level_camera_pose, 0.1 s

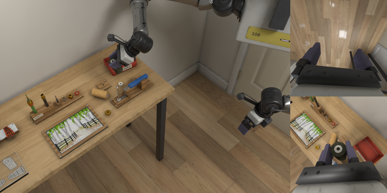R -161 900 927, -74 67 5, -6 -14 99, 39. L 415 1005 648, -16 99 3, 82 11 56, 94. Base. Camera 1108, -2 78 63, 100 2 0
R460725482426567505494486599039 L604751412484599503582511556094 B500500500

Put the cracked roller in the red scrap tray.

R458727493445583510486479597000
